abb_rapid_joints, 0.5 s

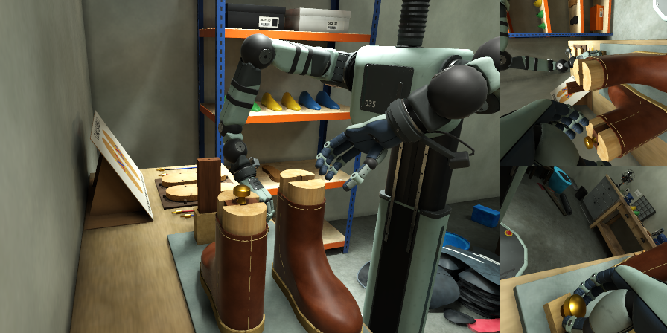R joints 105 3 -15 99 -51 -14 -98, 394 -158 850, 0 0 -100, -16 99 0, 23, tips 13 22 104, 20 58 105, 5 57 105, -8 36 47. L joints 136 58 38 100 19 -37 -152, 545 230 1123, 65 -18 -74, 33 94 6, 51, tips 13 -8 104, 18 -71 105, 3 -71 106, -10 -72 102. Torso joints 814. Base. Camera 987 601 1325, -56 -77 -32, -82 58 3
T_ROB_R: MoveAbsJ [105.2,3.3,-14.9,99.1,-50.5,-13.8,-98.2], vmax, fine, tool0;
T_ROB_R: g_MoveTo 22.6;
T_ROB_R: Set_thumb [12.5,22.0,104.5];
T_ROB_R: Set_index [19.8,58.0,105.0];
T_ROB_R: Set_middle [4.7,56.5,105.2];
T_ROB_R: Set_ring [-8.5,35.8,47.3];
T_ROB_L: MoveAbsJ [135.6,57.5,37.5,100.0,18.6,-36.5,-152.3], vmax, fine, tool0;
T_ROB_L: g_MoveTo 50.6;
T_ROB_L: Set_thumb [13.0,-7.8,104.3];
T_ROB_L: Set_index [17.8,-70.7,105.4];
T_ROB_L: Set_middle [3.1,-71.2,105.6];
T_ROB_L: Set_ring [-10.5,-71.5,101.9];
Set_torso [813.7];
Set_base [0.0,0.0,0.0];

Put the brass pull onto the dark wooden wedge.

T_ROB_R: MoveAbsJ [116.9,1.5,-17.3,103.5,-53.5,-23.1,-98.0], vmax, fine, tool0;
T_ROB_R: g_MoveTo 7.6;
T_ROB_R: Set_thumb [13.0,31.8,102.0];
T_ROB_R: Set_index [19.1,53.8,104.2];
T_ROB_R: Set_middle [4.7,51.8,103.4];
T_ROB_R: Set_ring [-8.5,35.8,47.1];
T_ROB_L: MoveAbsJ [135.5,57.5,37.5,100.0,18.6,-36.5,-152.2], vmax, fine, tool0;
T_ROB_L: g_MoveTo 50.8;
T_ROB_L: Set_thumb [13.1,-7.4,104.4];
T_ROB_L: Set_middle [3.2,-71.4,105.7];
T_ROB_L: Set_ring [-10.4,-71.4,101.6];
Set_base [0.1,0.2,0.0];
